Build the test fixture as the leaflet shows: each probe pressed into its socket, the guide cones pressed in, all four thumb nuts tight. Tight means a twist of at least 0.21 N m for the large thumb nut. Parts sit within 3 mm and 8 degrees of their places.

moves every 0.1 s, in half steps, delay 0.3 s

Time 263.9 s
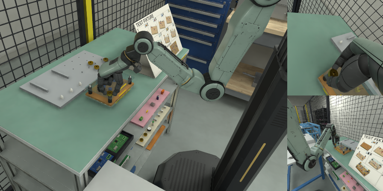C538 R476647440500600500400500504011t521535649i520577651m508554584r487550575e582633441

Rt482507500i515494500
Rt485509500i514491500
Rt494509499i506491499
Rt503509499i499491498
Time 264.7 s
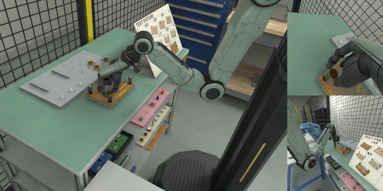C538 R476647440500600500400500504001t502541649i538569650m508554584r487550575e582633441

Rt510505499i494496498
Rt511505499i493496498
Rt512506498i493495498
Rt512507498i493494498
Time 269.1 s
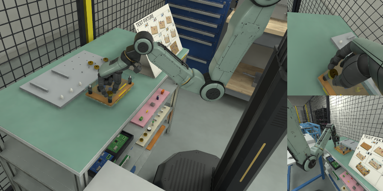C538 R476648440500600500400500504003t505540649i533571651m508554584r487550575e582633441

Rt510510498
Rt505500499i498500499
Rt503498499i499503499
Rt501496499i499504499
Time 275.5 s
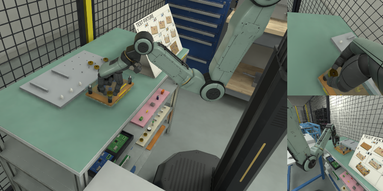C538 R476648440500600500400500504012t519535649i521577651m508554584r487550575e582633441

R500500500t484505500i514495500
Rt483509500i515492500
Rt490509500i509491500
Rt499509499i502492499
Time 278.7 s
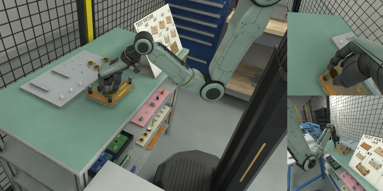C538 R476648440500600500400500504001t505541649i534569651m508554584r487550575e582633441

Rt512508498i494493498
Rt510509498
Rt505500500i497500500
Rt503497500i498503500
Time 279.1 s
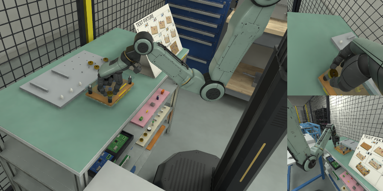C538 R476648440500600500400500504009t513536649i526575650m508554584r487550575e582633441

Rt503496499i499504499
Rt497497499i502503499
R500502500t489500500i510500500
Rt483506500i515495500
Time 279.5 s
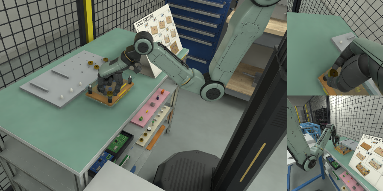C538 R476648440500600500400500504012t520534649i521577651m508554584r487550575e582633441

Rt484509500i515491500
Rt492509500i508492500
Rt501509500i500492499
Rt507511499i495491498
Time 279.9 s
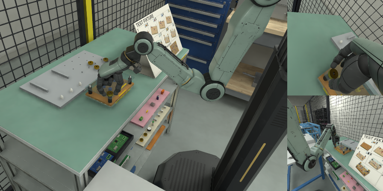C538 R476648440500600500400500504014t510533649i530578650m508554584r487550575e582633441

Rt508509499i494491498
Rt508506500i495495499
Rt509505499
Rt510504499i495496498
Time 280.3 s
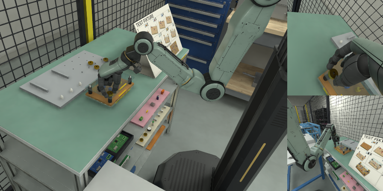C538 R477648440500600500400500504000t503543649i536568650m508554584r487550575e582633441

Rt511504498i494496497
Rt513505498i493496497
Rt514506498i493495497
Rt514507499i492494498
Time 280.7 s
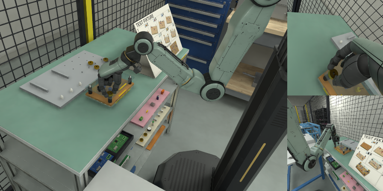C538 R476648440500600500400500504002t505541649i533570651m508554584r487550575e582633441

Rt513508498
hold
Rt506506498i499495498
Rt505500499i499502499
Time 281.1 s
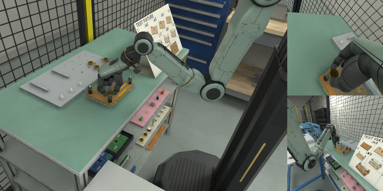C538 R476648440500600500400500504009t513536648i525574650m508554584r487550575e582633441

Rt505496500i499506500
Rt504497500
Rt501498500
Rt499499500
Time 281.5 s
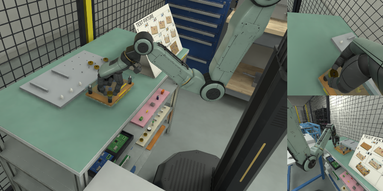C538 R476648440500600500400500504011t517535648i521576650m508554584r487550575e582633441

Rt498499500i500501500
Rt501500500i499500500
Rt500500501i500501500m500500502r500499502
Rt499500500m500500503r500499505
Rt499500500i500501500
R500490502t499497500i499504500m500500503
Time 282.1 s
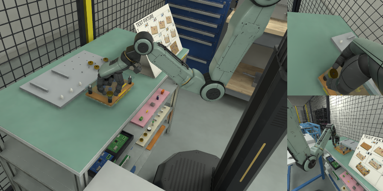C538 R476648440500600500400500504017t520531648i521580650m508554584r487550575e582633441

R499470504500502500500i499505500
R493458518500508500500t500497500i499503500
R484456537500520500500m500499501
R479466555500528500500
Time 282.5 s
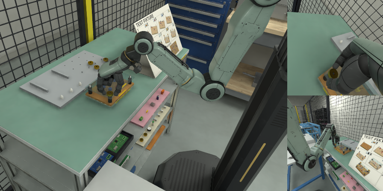C538 R476647440500600500400500504018t520531649i520582650m508553587r487549580e581633441

R475484565500532498500
R474500568502534498500
R474506568502534500500
R474508568502534502500
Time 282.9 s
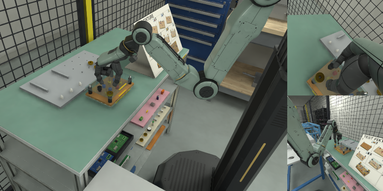C538 R474638447499600500402499518022t519528649i520585650m508553589r487549580e574631442

R474508570502534502500
R476510569502534500500
R474508570502536500500
R474508568502536502500
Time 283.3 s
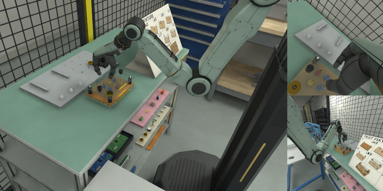C538 R468639463500600500410500543022t519528649i520585650m508553589r487549580e567629445

R474508568502534502500
R474510568502534500500
R474510568502534500500
R474508568500534502500
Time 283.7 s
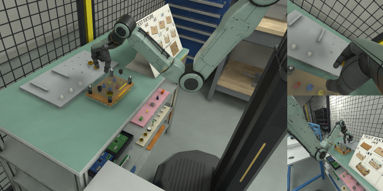C538 R462641478501600500424501565022t519528649i520585650m508553589r487549580e560627448

R474508568500534502500
R475510563502532500500
R478512557502528500500
R483516544502522502500
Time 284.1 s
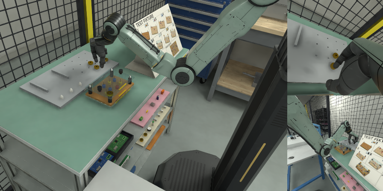C538 R456643494501600499444501583022t519528649i520585650m508553589r487549580e552623452

R490520526502514502500
R496516511
R498508502502502500500
R500502500
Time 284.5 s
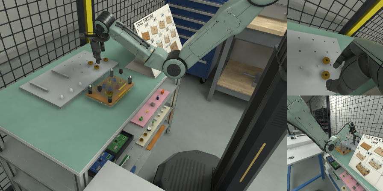C538 R451646506501600499463501593022t519528649i520585650m508553589r487549580e544618457

hold
hold
R500516500
R500530502498500502500
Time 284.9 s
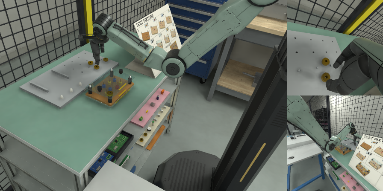C538 R451648508501600500466500594022t519528649i520585650m508553589r487549580e543617457

R500538502
R500538500
R500532500
R500520500
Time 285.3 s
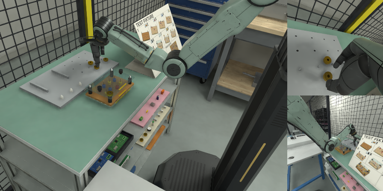C538 R451652508500600500466500594022t519528649i520585650m508553589r487549580e544618457

R502510500
hold
R500500500
Rt500502500i500498500
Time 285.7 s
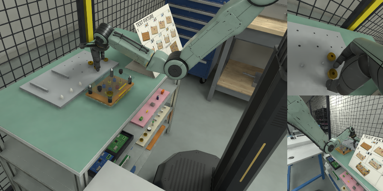C538 R451659508500600500466500594022t519528649i520585650m508553589r487549580e545619456

Rt500505500i501494500
hold
Rt500504500i501494500
Rt500504500i500494500
Rt500504500i500494500
Rt500499500i500498500
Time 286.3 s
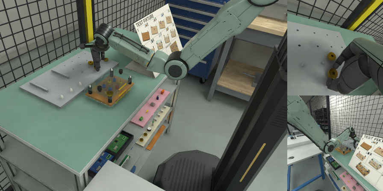C538 R451659508500600500466500594016t520532649i520580650m508552589r487549580e546619456

Rt500504499i501494498m500500499r500500499
Rt501510497i502490496m500500496r500500496
Rt501514496i502488496
Rm500500496r500500496
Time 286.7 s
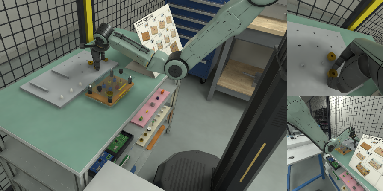C538 R451659508500600500466500594012t520534649i520577651m508552589r487549580e546619456

Rm500500496r500500497
Ri502488497m500500496r500500497
Rm500500496r500500497
Rm500500496r500501497
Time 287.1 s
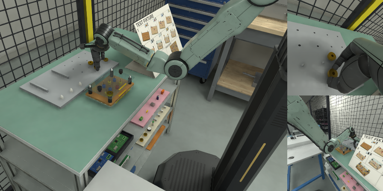C538 R451659508500600500466500594010t520535648i521575650m508553585r487549576e546619456

R500498500
R507484493500498500500t500511497m500500497r500501497
R520468484500494500500
R535456471500488500500m500501498r500501498
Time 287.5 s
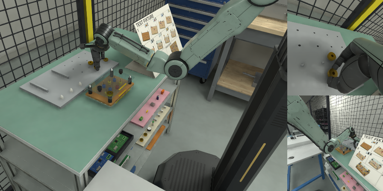C538 R451659508500600500466500594010t520536648i521576650m509553580r487549572e546619456

R548446461500482500500
R555438454500480498500r500501499
R556436449500478498500
R554444452500478498500
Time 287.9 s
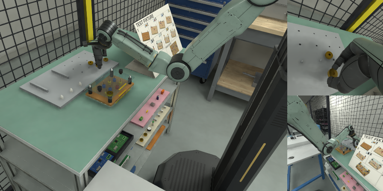C538 R455653505499600500462500592010t520536648i521576650m509553577r487550569e550621455

R549454459500482498500
R535476471498488498500
R520496484498492498500
R507502493
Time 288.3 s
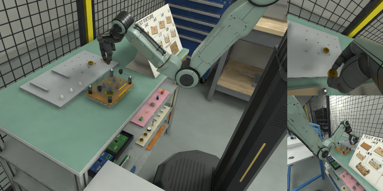C538 R467639494499600501447499585010t520536648i521576650m509554576r487551568e559626451

hold
hold
hold
R502520502
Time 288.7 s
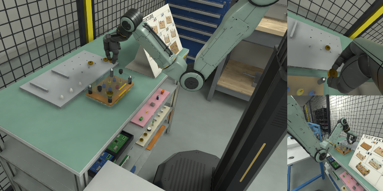C538 R472636490499600500442499581010t520536648i521576650m509554576r487551568e563628449

R502538502t501511497
R502538500
R500528500500500500500
R500520500
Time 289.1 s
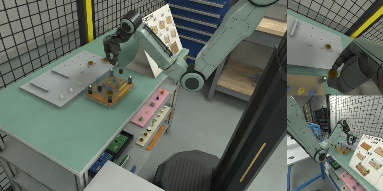C538 R473639490500600500442500581010t520536648i521576650m509554576r487551568e563628449

R500514500
R500510500
R500510500
hold
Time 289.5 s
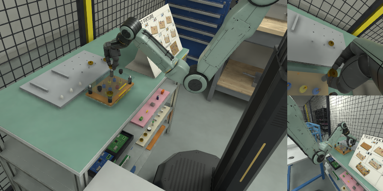C538 R473645490500600500442500581010t520536648i521576650m509554576r487551568e567629448

hold
Rt501507498i501493498m500500501r500500501
Rt500499500i500501500m500500502r500499502
Rt499495500i500505500m500500503r500499503
Rt495496500i504503500m500500503
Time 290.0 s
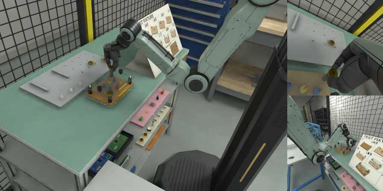C538 R473647490500600500442500581010t520536648i521576650m509554576r487551568e568629448

Rt489500500i511500500m500500503r500500502
Rt485506500i515494500m500500503r500500502
Rt486509500i513492500r500500502
Rt493509500i506492500m500500502r500500502
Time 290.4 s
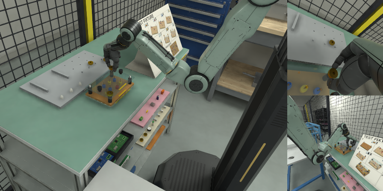C538 R473647490500600500442500581016t517532648i524580650m509554580r487550571e568629448

Rt502509500i499491499
Rt507510499i494490498
Rt509506500m500500501r500500501
Ri496495498
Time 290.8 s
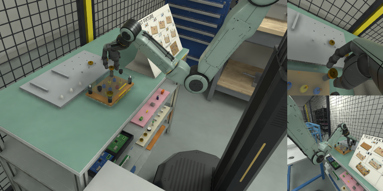C538 R473647490500600500442500581003t502541648i539571650m509554582r487550573e568629448

Rt509504500i496495498
Rt509504499i494496498
Rt510503498i493496497
Rt512504498i493495497
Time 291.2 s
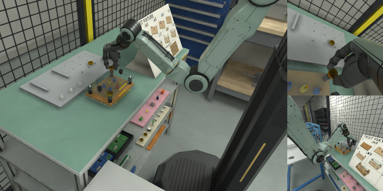C538 R473647490500600500442500581000t505542649i535569650m508554584r487550574e568629448

Rt512505497i493494497m500500501
Rt511507498i493493498r500499501
Rt510508498
Rt506500500i497500500
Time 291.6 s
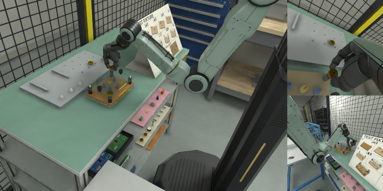C538 R473647490500600500442500581007t512538648i528574650m508554584r487550574e568629448

Rt504498500i499502500
Rt502495499i499504499
Rt498496499i501503499
Rt491499500i508501500
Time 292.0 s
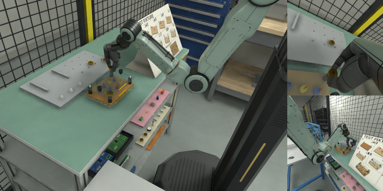C538 R473647490500600500442500581012t520535648i521577651m509554584r487549575e568629448

Rt484504500i514496500
Rt483509500i516492500
Rt489510500i510491500
Rt498509500i502492499
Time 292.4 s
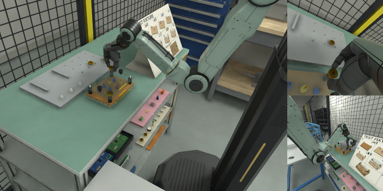C538 R473647490500600500442500581016t515531648i526580650m509554585r487549575e568629448

Rt505509499i495491498
Rt508509499i494491498
Rt508505500i495494499
Rt508504500
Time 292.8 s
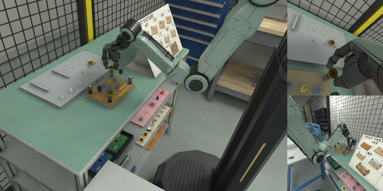C538 R473647490500600500442500581000t503542648i538569650m509554584r487549575e568629448

Rt509504499i495495497
Rt511503499i494496497
Rt512504498i493496497
Rt513505498i492495498
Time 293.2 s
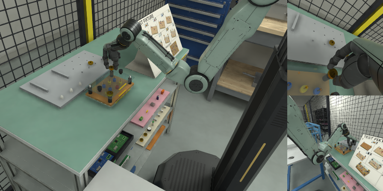C538 R473647490500600500442500581000t505542648i535570651m509554584r487549575e568629448

Rt513506498i493493498
Rt511508498i494492498
Rt509509498
Rt504499500i498501500
